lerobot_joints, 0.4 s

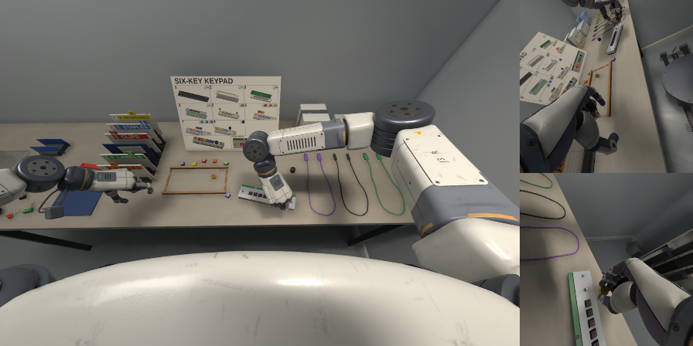R joints 79 15 -106 99 104 -97 -132, 358 -66 69, 0 1 -100, -80 -60 -1, 12, tips 15 34 124, 24 60 125, 6 61 125, -10 42 56, -22 41 51. L joints 57 97 -87 110 125 -43 -76, 360 410 92, 0 0 -100, -43 90 0, 41, tips 15 -9 117, 15 -85 118, 7 -44 74, -10 -40 66, -22 -39 59. Torso joints 731. Base. Head 0 58. Camera 119 0 628, 53 0 -85, 0 -100 0
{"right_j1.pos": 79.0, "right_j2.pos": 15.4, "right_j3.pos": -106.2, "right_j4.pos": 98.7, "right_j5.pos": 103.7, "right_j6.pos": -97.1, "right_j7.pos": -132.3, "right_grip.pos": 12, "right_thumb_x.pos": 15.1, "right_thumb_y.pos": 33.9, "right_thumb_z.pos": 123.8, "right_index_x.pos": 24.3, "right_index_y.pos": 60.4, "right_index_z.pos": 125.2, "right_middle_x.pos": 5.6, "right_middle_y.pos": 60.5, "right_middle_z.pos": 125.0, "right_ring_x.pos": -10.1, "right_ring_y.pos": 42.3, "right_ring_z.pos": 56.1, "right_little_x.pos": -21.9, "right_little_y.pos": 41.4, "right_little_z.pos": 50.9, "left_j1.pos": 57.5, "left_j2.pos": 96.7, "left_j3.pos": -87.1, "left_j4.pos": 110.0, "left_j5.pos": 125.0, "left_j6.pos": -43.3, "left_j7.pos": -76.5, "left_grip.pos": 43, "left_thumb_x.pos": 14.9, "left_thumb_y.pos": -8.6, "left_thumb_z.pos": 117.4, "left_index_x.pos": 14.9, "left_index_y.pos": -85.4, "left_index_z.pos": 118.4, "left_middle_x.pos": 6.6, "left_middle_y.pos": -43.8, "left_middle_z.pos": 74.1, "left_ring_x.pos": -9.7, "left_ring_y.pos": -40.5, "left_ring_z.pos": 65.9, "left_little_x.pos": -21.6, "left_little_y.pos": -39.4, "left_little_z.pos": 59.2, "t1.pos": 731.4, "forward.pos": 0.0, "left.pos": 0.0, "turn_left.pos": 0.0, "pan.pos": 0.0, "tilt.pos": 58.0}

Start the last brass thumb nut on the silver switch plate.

{"right_j1.pos": 81.5, "right_j2.pos": 18.3, "right_j3.pos": -111.5, "right_j4.pos": 105.9, "right_j5.pos": 96.5, "right_j6.pos": -99.8, "right_j7.pos": -144.9, "right_grip.pos": 0, "right_thumb_x.pos": 16.2, "right_thumb_y.pos": 46.2, "right_thumb_z.pos": 119.8, "right_index_x.pos": 22.5, "right_index_y.pos": 52.9, "right_index_z.pos": 122.4, "right_middle_x.pos": 5.5, "right_middle_y.pos": 54.3, "right_middle_z.pos": 122.3, "right_ring_x.pos": -10.6, "right_ring_y.pos": 41.9, "right_ring_z.pos": 56.7, "right_little_x.pos": -21.3, "right_little_y.pos": 41.0, "right_little_z.pos": 51.2, "left_j1.pos": 57.5, "left_j2.pos": 96.7, "left_j3.pos": -87.0, "left_j4.pos": 110.0, "left_j5.pos": 124.9, "left_j6.pos": -43.3, "left_j7.pos": -76.3, "left_grip.pos": 43, "left_thumb_x.pos": 14.9, "left_thumb_y.pos": -8.5, "left_thumb_z.pos": 117.4, "left_index_x.pos": 15.0, "left_index_y.pos": -85.2, "left_index_z.pos": 118.4, "left_middle_x.pos": 6.6, "left_middle_y.pos": -43.1, "left_middle_z.pos": 73.7, "left_ring_x.pos": -9.7, "left_ring_y.pos": -40.7, "left_ring_z.pos": 65.2, "left_little_x.pos": -21.5, "left_little_y.pos": -39.6, "left_little_z.pos": 58.5, "t1.pos": 730.9, "forward.pos": 0.0, "left.pos": 0.2, "turn_left.pos": 0.0, "pan.pos": 0.1, "tilt.pos": 58.0}
